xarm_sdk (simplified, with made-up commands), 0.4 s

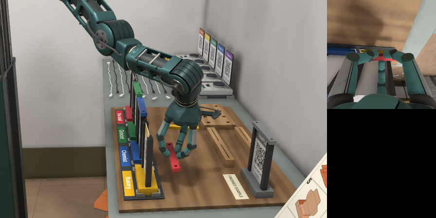R 419 -366 118, -13 -1 -99, -44 -90 6, 19, tips 0 -17 151, 12 7 150, -20 11 153. Base. Camera 202 -1348 633, 16 92 -36, 99 -16 5
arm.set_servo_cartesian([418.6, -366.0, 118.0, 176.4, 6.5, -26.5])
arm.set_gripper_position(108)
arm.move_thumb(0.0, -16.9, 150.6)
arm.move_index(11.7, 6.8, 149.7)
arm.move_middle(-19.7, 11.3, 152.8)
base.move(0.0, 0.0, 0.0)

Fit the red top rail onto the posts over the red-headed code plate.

arm.set_servo_cartesian([418.6, -365.9, 146.8, 176.4, 6.5, -26.5])
arm.set_gripper_position(20)
arm.move_thumb(0.0, -12.7, 148.7)
arm.move_index(7.8, 4.8, 147.7)
arm.move_middle(-7.2, 4.1, 147.3)
